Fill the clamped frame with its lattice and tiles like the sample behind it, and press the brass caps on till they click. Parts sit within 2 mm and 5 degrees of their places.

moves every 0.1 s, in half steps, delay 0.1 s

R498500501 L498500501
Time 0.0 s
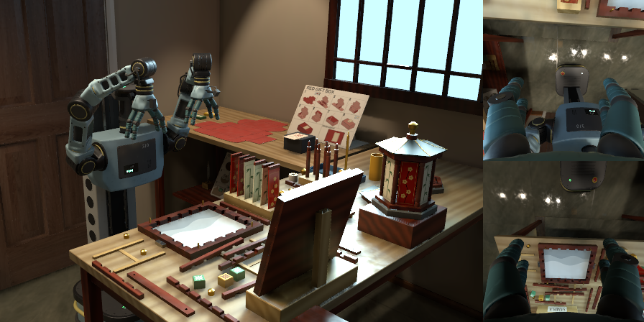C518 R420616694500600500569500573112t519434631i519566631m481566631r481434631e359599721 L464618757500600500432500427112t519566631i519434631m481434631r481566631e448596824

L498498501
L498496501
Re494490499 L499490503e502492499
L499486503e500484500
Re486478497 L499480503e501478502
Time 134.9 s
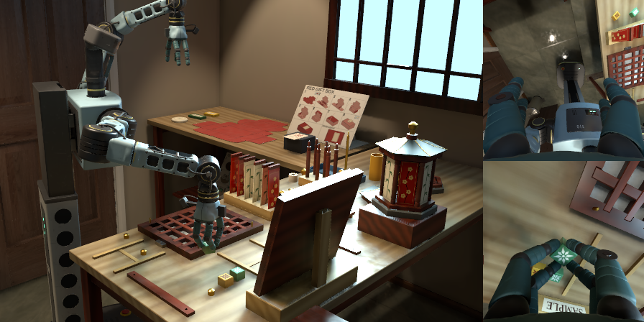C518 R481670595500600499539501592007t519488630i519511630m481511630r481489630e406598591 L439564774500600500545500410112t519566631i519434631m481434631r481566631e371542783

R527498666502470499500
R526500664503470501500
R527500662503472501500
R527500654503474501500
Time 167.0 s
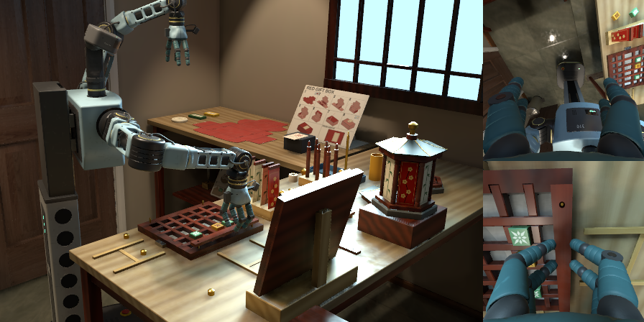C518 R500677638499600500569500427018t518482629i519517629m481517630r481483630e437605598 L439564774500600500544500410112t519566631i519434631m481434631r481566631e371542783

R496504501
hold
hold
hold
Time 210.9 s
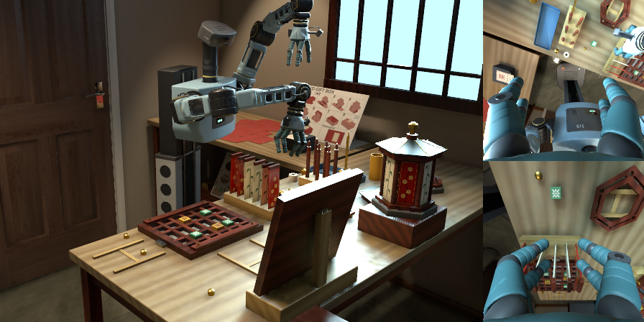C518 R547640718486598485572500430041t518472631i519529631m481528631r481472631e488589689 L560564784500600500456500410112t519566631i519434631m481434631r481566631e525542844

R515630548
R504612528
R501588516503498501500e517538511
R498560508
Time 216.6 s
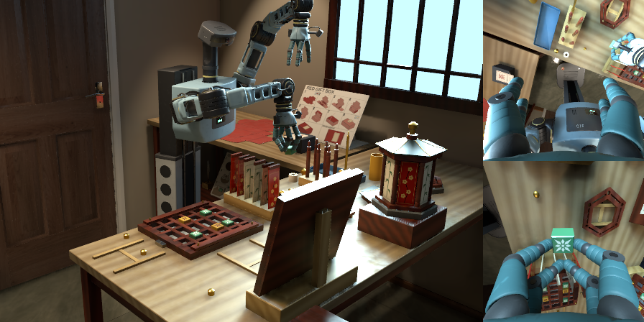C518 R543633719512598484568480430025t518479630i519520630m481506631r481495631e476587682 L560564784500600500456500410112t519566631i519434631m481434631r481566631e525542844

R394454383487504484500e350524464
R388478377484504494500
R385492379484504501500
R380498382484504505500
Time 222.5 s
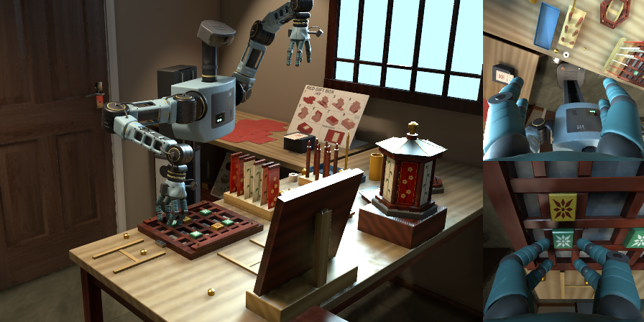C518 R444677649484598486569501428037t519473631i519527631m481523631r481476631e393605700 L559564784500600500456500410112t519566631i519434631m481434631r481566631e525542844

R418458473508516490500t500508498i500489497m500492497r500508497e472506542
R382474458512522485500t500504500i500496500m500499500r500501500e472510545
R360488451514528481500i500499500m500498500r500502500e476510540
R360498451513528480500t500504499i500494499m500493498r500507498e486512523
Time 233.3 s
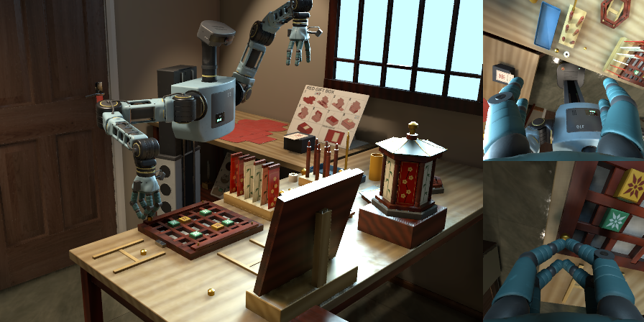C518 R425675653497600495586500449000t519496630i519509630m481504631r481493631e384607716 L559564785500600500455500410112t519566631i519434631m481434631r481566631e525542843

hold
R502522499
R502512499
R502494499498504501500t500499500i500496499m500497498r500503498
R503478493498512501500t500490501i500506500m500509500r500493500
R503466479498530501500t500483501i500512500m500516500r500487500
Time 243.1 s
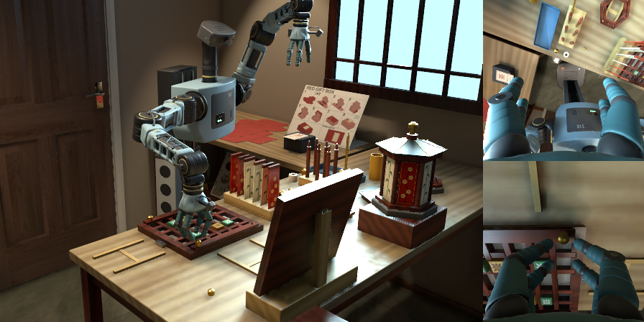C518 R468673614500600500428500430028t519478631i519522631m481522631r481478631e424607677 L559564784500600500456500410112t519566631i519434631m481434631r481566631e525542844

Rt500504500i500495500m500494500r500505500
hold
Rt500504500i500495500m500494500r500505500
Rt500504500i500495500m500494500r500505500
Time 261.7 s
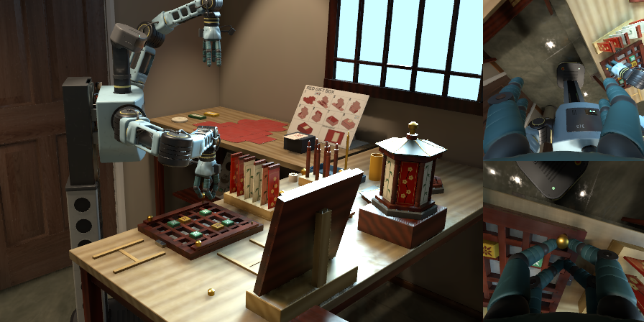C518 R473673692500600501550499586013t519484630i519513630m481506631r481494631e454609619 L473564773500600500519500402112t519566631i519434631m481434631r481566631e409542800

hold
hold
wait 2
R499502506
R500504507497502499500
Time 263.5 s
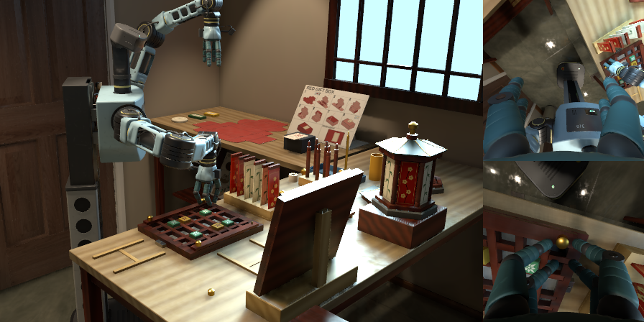C518 R474678693500600500551500586029t519476630i519521631m481517631r481483631e455611620 L473564773500600500519500402112t519566631i519434631m481434631r481566631e409542800

R496490501
R496482501r500499500
R496474501
R496474501
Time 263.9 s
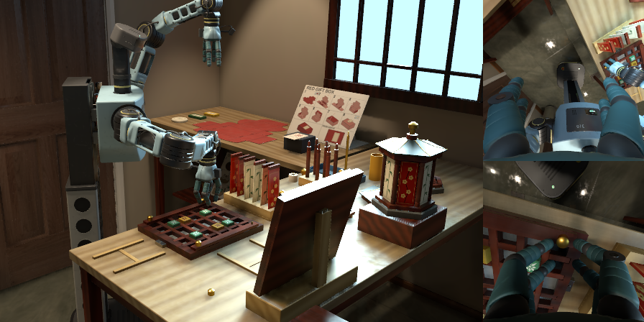C518 R473677693500600500551500586027t519478631i519522631m481522631r481478631e455610620 L473564773500600500519500402112t519566631i519434631m481434631r481566631e409542800

R496482501
hold
hold
Rt500506500i500496500m500495500r500505500
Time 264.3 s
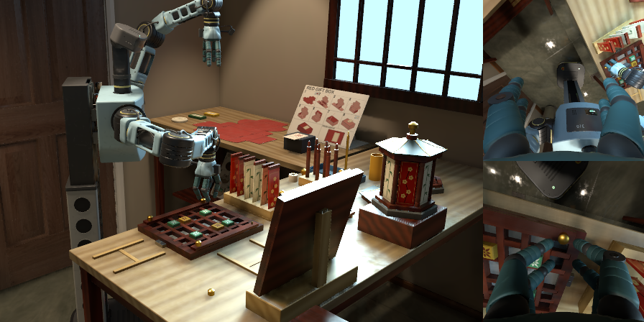C518 R473674693500600500551500586027t519478631i519522631m481522631r481478631e455609620 L473564773500600500519500402112t519566631i519434631m481434631r481566631e409542800

hold
Rt500506500m500495500r500505500
Rt500506500i500496501m500495500r500505500
Rt500506500i500496501m500495500r500505500
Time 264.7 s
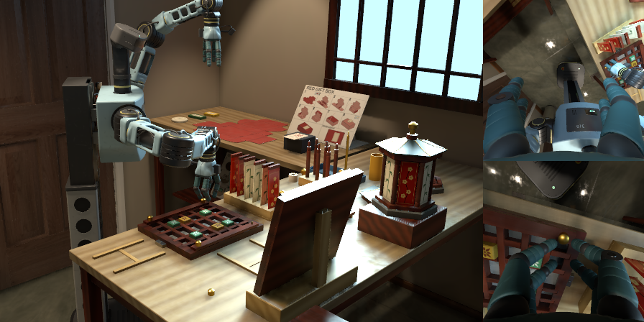C518 R473674693500600500551500586018t519484631i519518631m481517631r481483631e455609620 L473564773500600500519500402112t519566631i519434631m481434631r481566631e409542800

Rt500506500i500495500m500495500r500505500
Rt500506500i500494500m500495500r500505500
Rt500506500i500494500m500495500r500505500
Ri500495500m500495500r500505500
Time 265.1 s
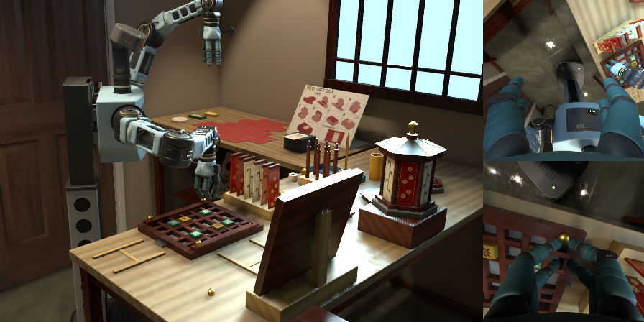C518 R473674693500600500551500586006t519491632i519513631m481512631r481488631e455609620 L473564773500600500519500402112t519566631i519434631m481434631r481566631e409542800

Ri500494500m500495500r500505500
Ri500494500m500495500r500505500
Rt500504498i500495498m500496498r500504498
Ri500495497m500495498r500504498
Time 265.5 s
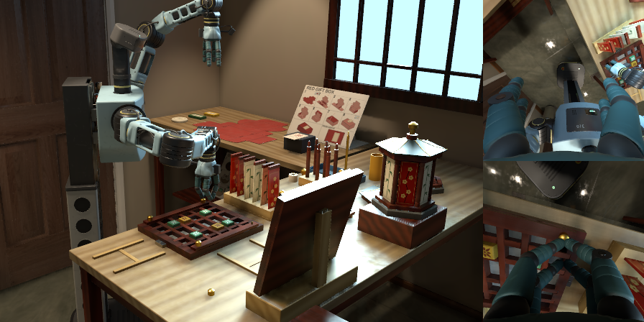C518 R473674693500600500551500586000t519494632i519508632m481507632r481493632e455609620 L473564773500600500519500402112t519566631i519434631m481434631r481566631e409542800

hold
Rt500504498i500494497m500495498r500505498
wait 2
R498506501
R498514501e504496502
R498522501t500503499i500495498
R498526501t500507497i500492496m500492496r500508496
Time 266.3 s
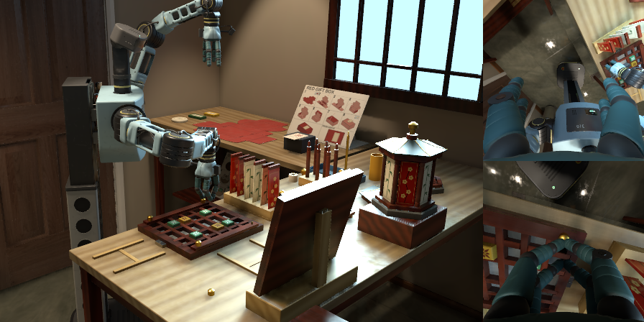C518 R473675693500600500551500586000t519495631i519508631m481506631r481493631e455609620 L473564773500600500519500402112t519566631i519434631m481434631r481566631e409542800

R498530501i500491496
R501530502
R501530502t500508498
hold
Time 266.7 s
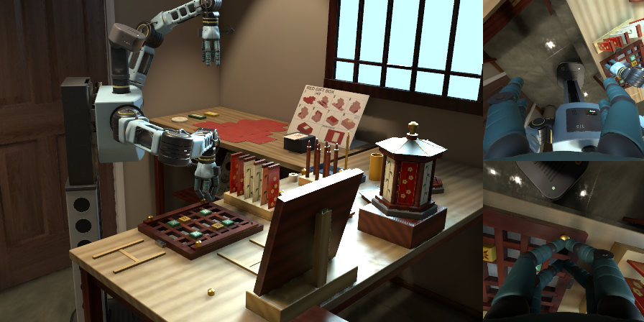C518 R473675693500600500551500586000t519495630i519508630m481506631r481494631e455609620 L472564773500600500519500402112t519566631i519434631m481434631r481566631e409542799

hold
R503502501500500500500 L504502502
hold
hold
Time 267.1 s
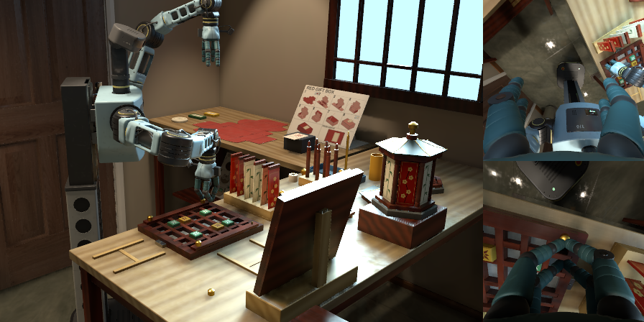C518 R473675693498600501551500586000t519496631i519509631m481506631r481494631e455609619 L472564773500600500519500402112t519566631i519434631m481434631r481566631e409542799

L498498501
hold
R499502503
R498500501
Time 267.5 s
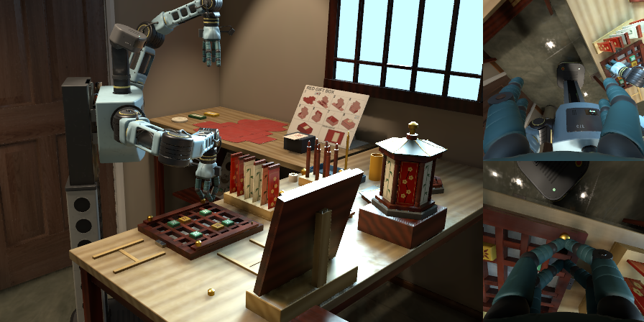C518 R473675693498600501551500586000t519496631i519508631m481506631r481494631e455609619 L472564773500600500519500402112t519566631i519434631m481434631r481566631e409543799

R498498501r500507497
R497498499
R498494501
R496488501r500508497
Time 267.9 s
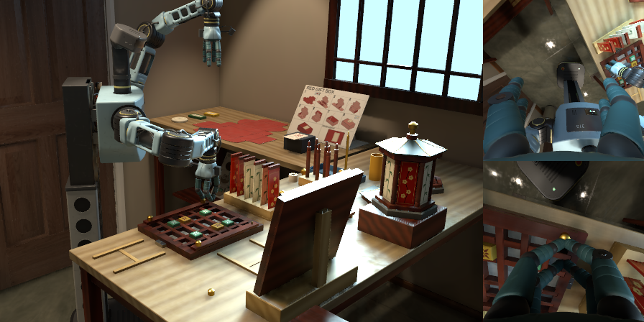C518 R473675693499600501551500586000t519496631i519508631m481506631r481494631e454609619 L473564773500600500519500402112t519566631i519434631m481434631r481566631e409542799

R497474499t500504497i500493497m500495497r500505497
R498458497500504500500t500494499i500502499m500504499r500496499
R500452474500514500500t500485500i500511500m500513500r500487500
R501456440500528500500t500484501i500513501m500515501r500485501
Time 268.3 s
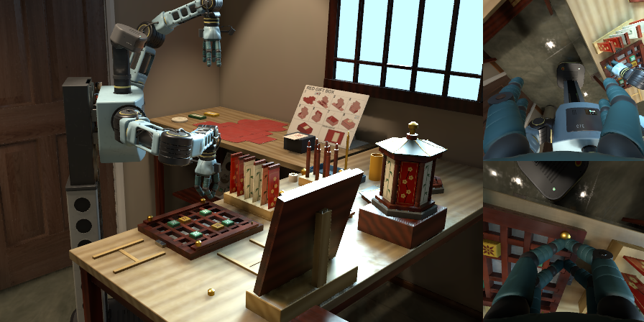C518 R473671692499600501551500586000t519495631i519508631m481507630r481493630e454608619 L473564773500600500519500402112t519566631i519434631m481434631r481566631e409542800

R502470401500542500500i500511501
R504484371498556501500i500506500
R503492352498568501500r500498500
R505498344497578499500
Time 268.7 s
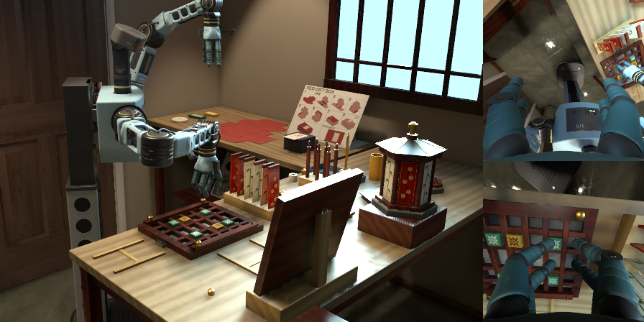C518 R474665678499600502569499573025t519479632i519521631m481521631r481479631e439607609 L473564773500600500519500402112t519566631i519434631m481434631r481566631e409542800

R504500342497584499500
R505500346497588499500e383506486
R504500349498590501500e403508494 Le502500499
R505500354498590501500e422510501
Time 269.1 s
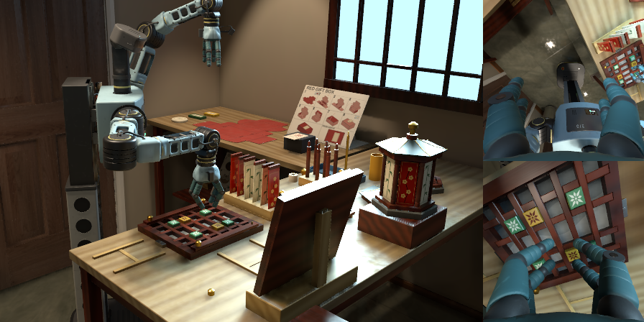C518 R475665651500600502595500532026t519479632i519522631m481522631r481479631e415607603 L473564773500600500519500402112t519566631i519434631m481434631r481566631e409543799

R504500356496590501500e439502502
R503500359496590501500e454502503
R503500359496590501500e469502504
R505498358497590499500e478504503
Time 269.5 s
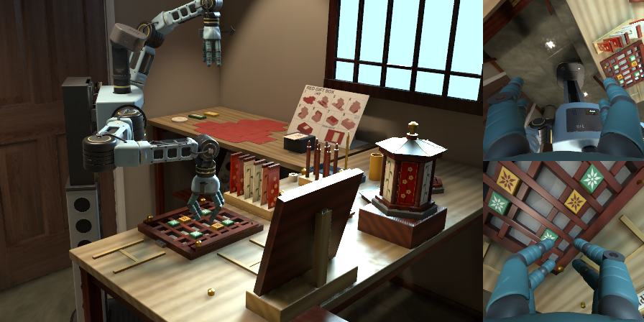C518 R476665626500600502598501479027t519479632i519522631m481522631r481479631e403608603 L473564773500600500519500402112t519566631i519434631m481434631r481566631e409542800

R504500356497590499500e491502501
R505500354497588499500e504502499
R505500351498588501500
R506498345498588501500
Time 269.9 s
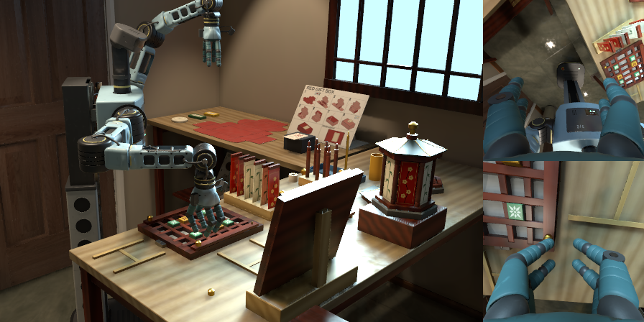C518 R477665601500600502573501432027t519479632i519522631m481522631r481479631e400608604 L473564773500600500519500402112t519566631i519434631m481434631r481566631e409542800

R507500343496586501500
R505504344496580501500
R504516356496570501500
R503530376496558501500
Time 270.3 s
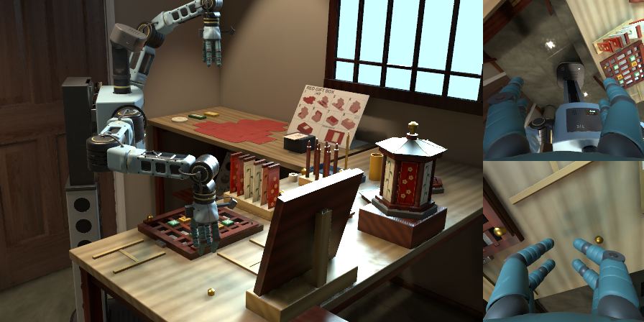C518 R478665574500600502530502405027t519479632i519522631m481522631r481479631e408607603 L473564773500600500519500402112t519566631i519434631m481434631r481566631e409542800

R501540411496544501500
R501544447494530499500
R501536476494518499500
R499526491
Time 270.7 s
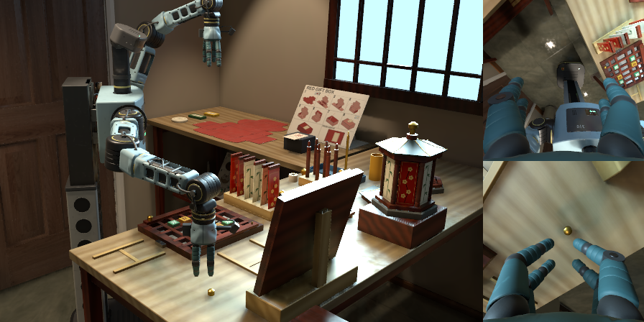C518 R479671557500600502501502400027t519479632i519522631m481522631r481479631e419607603 L473564773500600500519500402112t519566631i519434631m481434631r481566631e409542800

hold
hold
R498500501
hold
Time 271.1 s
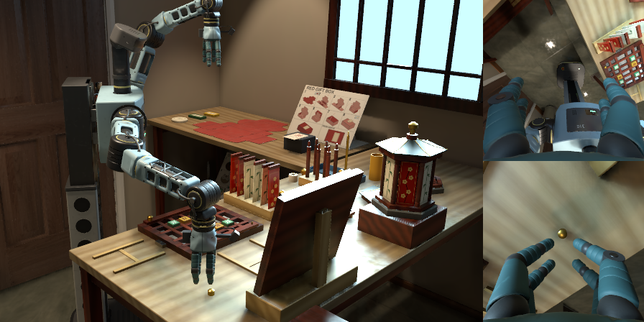C518 R479675555500600500498500400027t519479632i519522631m481522631r481479631e420608604 L473564773500600500519500402112t519566631i519434631m481434631r481566631e409542800

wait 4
R498498504
hold
hold
R497498502
R495508503
R496522505
R496538505
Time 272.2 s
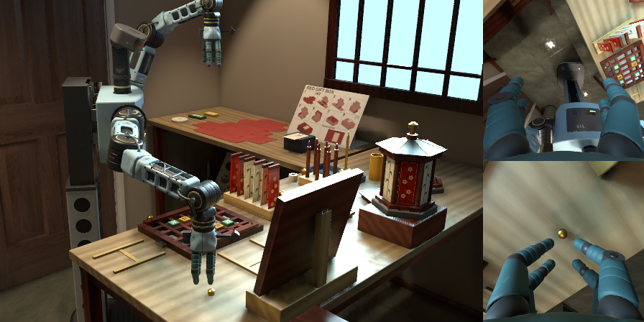C518 R479675555500600500498500400027t519479632i519522631m481522631r481479631e420608604 L473564773500600500519500402112t519566631i519434631m481434631r481566631e409542800

R498548504
R498542504
R498530504502500499500t500502500i500499500m500499500r500501500
R497516502t500505498i500494498m500494498r500506498
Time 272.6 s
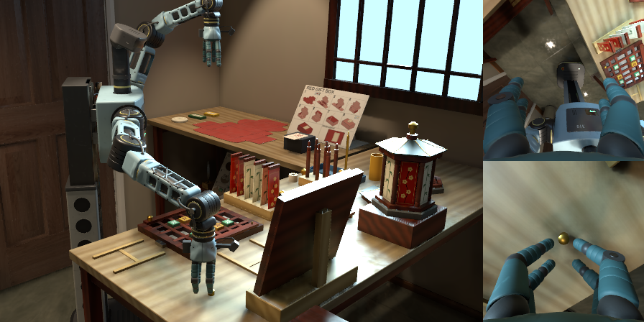C518 R479683556500600500498500400027t519479632i519522631m481522631r481479631e422608604 L473564773500600500519500402112t519566631i519434631m481434631r481566631e409542800

R497508502t500502500i500497500m500497500r500503500
Rt500504499i500496499m500495499r500504499
Rt500499501i500500501m500500501r500499501
Rt500499500
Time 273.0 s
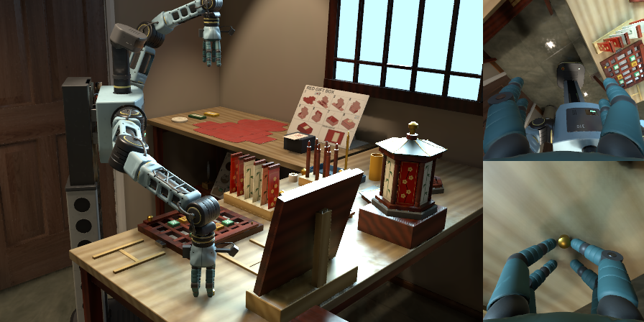C518 R479686556500600501498501400019t519483631i519518630m481518631r481482630e423609604 L473564773500600500519500402112t519566631i519434631m481434631r481566631e409542800

Rt500504500i500497500m500496500r500503500
Ri500496500m500495500r500504500
Rt500505500i500495500m500495500r500505500
Rt500499500i500501500m500495500r500504500
Rt500499500m500495500r500504500
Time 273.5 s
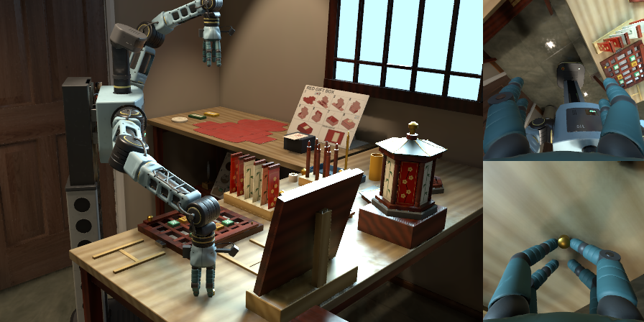C518 R479686556500600501498501400015t519486631i519517631m481514631r481485631e423609604 L473564773500600500519500402112t519566631i519434631m481434631r481566631e409542800

Rm500495500r500504500
Rm500495500r500504500
Rm500495500r500504500
Rr500504500
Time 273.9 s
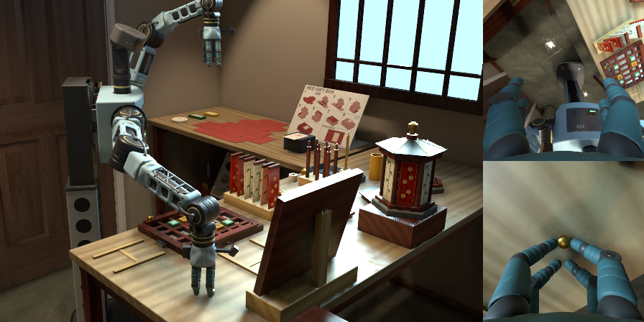C518 R479686556500600501498501400017t519484631i519518631m481508631r481490631e423609604 L473564773500600500519500402112t519566631i519434631m481434631r481566631e409542800

Rr500504500
Rt500503499i500497499m500497499r500502499
Rt500506498i500492498m500492496r500507497
Rt500503500i500495500m500498499r500504500
Rt500502499i500497499m500495498r500505498
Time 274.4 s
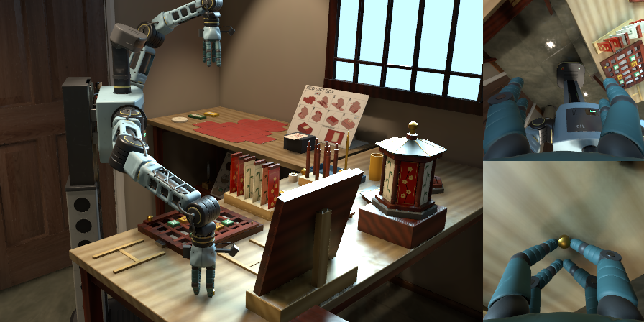C518 R479686556500600501498501400015t519486631i519517631m481505631r481492631e423609604 L473564773500600500519500402112t519566631i519434631m481434631r481566631e409542800

Rt500505498i500492497m500490496r500510496
Rt500508496i500487495m500486493r500513493
Rm500486493
Rt500508497m500486493r500513493
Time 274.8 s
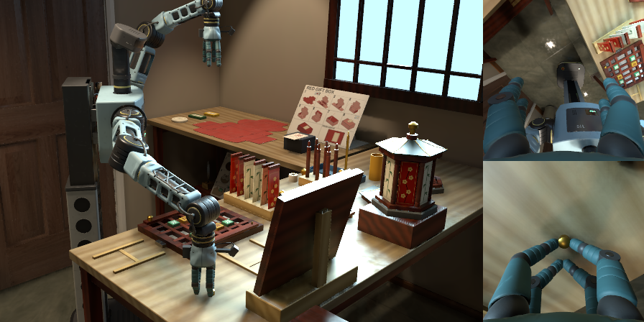C518 R479686556500600501498501400013t519487630i519516631m481505631r481494631e423609604 L473564773500600500519500402112t519566631i519434631m481434631r481566631e409542800

hold
Rr500513494
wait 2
R498490501
R498478501
R498458504
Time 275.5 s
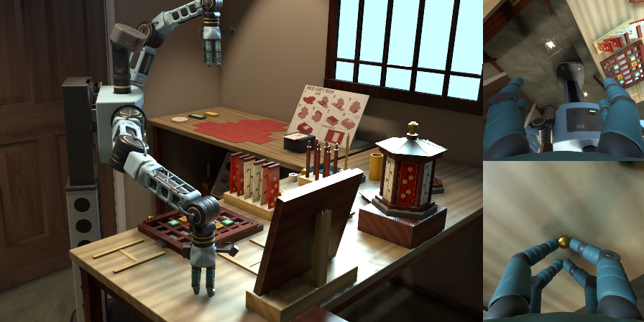C518 R479685556500600501498501400013t519487630i519516631m481505631r481494631e423609604 L473564773500600500519500402112t519566631i519434631m481434631r481566631e409542800

R500440514500498500500
R510428544500496500500
R521426580500492500500e458500499
R533440617500490500500e462504496
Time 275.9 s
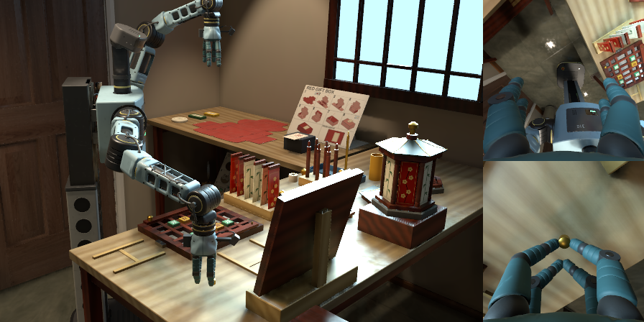C518 R479677558500600501499501400013t519487630i519516631m481505631r481494631e419607603 L473564773500600500519500402112t519566631i519434631m481434631r481566631e409542800

R541462643500488500500
R545480660501488502500
R546492666501486502500
R547498670503486501500
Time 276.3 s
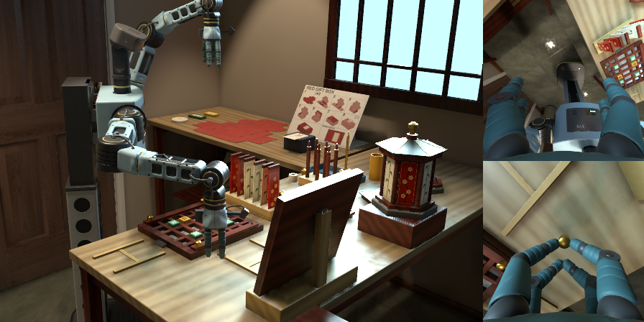C518 R486669580500600499505499400013t519487630i519516631m481505631r481494631e413608603 L473564773500600500519500402112t519566631i519434631m481434631r481566631e409542800

R547500670503486501500
R547500670503486501500
R547500670503486501500
R546500668503486501500
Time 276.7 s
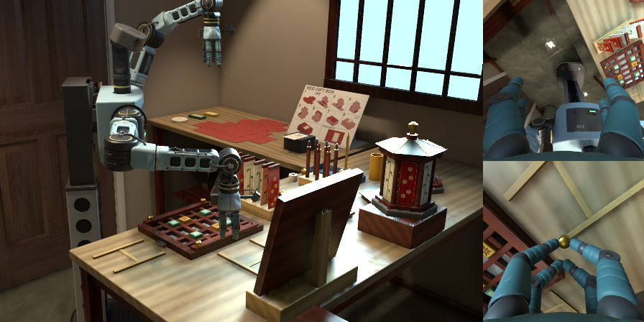C518 R495669609500600499513499401013t519487630i519516631m481505631r481494631e419607603 L473564773500600500519500402112t519566631i519434631m481434631r481566631e409542800

R545500664503486501500
R541502650503488501500t500507498i500487495
R535508630
R524518595502494499500
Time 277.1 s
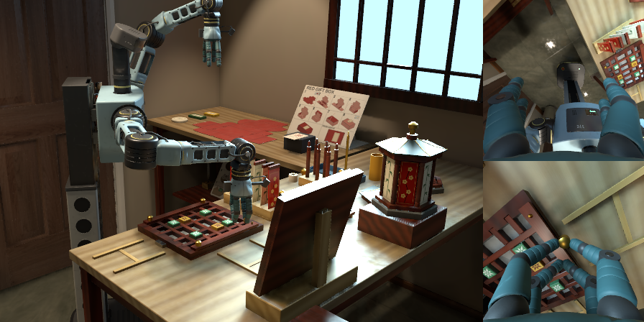C518 R503669636499600500521500402013t519487630i519516631m481505631r481494631e433607607 L473564773500600500519500402112t519566631i519434631m481434631r481566631e409542800

R513524561e540500517
R505524530e522498507
R500516514
R498508504
